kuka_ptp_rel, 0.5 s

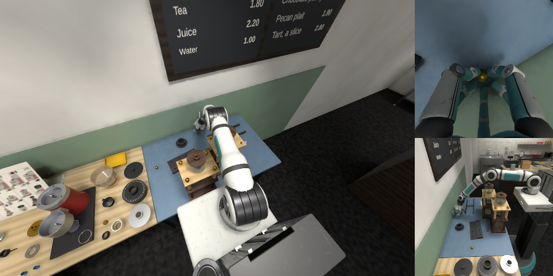R joints 12 79 57 15 24 -24, 803 -131 31, 37 3 -93, 93 -2 37, 33, tips 0 -25 147, 23 -7 147, 14 20 147, -14 20 146, -23 -7 146. Torso joints 852. Base. Head -25 52. Camera 13 154 972, 56 -26 -79, -42 -91 0

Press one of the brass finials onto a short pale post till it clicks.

PTP_REL {A1 -0.03, A2 0.95, A3 -0.97, A4 -0.03, A5 0.01, A6 0.06}
GRIP(28.9)
SET_thumb({thumb_x 0.0, thumb_y 4.1, thumb_z -0.5})
SET_index({index_x -3.4, index_y 1.0, index_z -0.1})
SET_middle({middle_x -2.4, middle_y -3.6, middle_z -0.2})
SET_ring({ring_x 1.6, ring_y -1.8, ring_z -0.3})
SET_little({little_x 3.8, little_y 1.3, little_z -0.2})
